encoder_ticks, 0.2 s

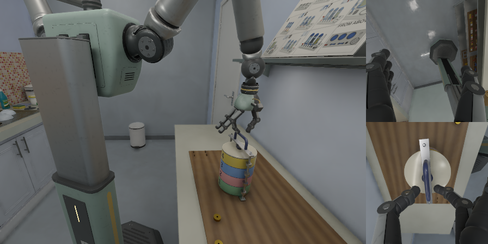R joints 18 140 -76 130 -25 13 -22, 154 -573 1115, 4 0 -100, -47 88 -2, 25, tips 0 -22 144, 23 102 129, 0 20 146, -23 98 133. L joints -8 140 22 112 -73 48 -136, 430 360 1371, 0 0 -100, 0 -100 0, 126, tips 0 76 145, 23 -74 147, 0 -74 147, -23 -74 147. Torso joints 905. Base. Camera -500 -547 1367, 88 31 -35, 34 -94 2
2251,3646,1188,3532,1761,2192,1797,25,0,-22,144,23,102,129,0,20,146,-23,98,133,1952,3642,2303,3328,1212,2594,502,126,0,76,145,23,-74,147,0,-74,147,-23,-74,147,905,0,0,2048

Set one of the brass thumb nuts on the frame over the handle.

2245,3639,1206,3526,1755,2196,1802,25,0,-22,145,23,102,129,0,20,147,-23,100,131,1953,3641,2303,3328,1212,2594,502,126,0,76,145,23,-74,147,0,-74,147,-23,-74,147,905,-1,2,2044
